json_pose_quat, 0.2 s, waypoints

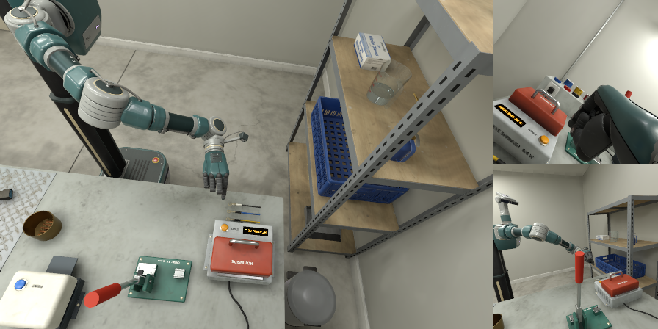R 637 -478 1019, 15 -66 -74, 17 -72 67, 0, tips 21 44 81, 18 46 124, 6 43 74, -10 40 66, -22 39 59. Camera 660 -823 1732, 5 55 -83, 99 7 11
{"arm": {"position": [0.637, -0.478, 1.019], "rotation": [0.359, 0.927, 0.104, 0.038], "gripper": 0.000, "thumb": [0.021, 0.044, 0.081], "index": [0.018, 0.046, 0.124], "middle": [0.006, 0.043, 0.074], "ring": [-0.010, 0.040, 0.066], "little": [-0.022, 0.039, 0.059]}}

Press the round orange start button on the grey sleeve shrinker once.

{"done": true}
